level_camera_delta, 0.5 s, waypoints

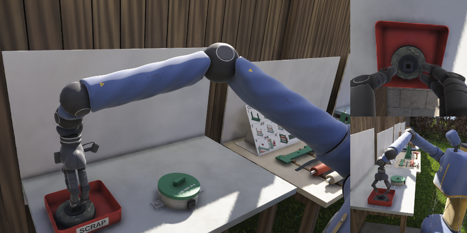R -290 559 756, -1 100 -1, 58 0 -82, 59, tips 0 -42 177, 15 40 178, -15 40 178. Base. Camera 652, 2 35 94, 100 -6 0

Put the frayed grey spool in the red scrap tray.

R558434512514453534529t500486500i500514500m500514500 B500500500
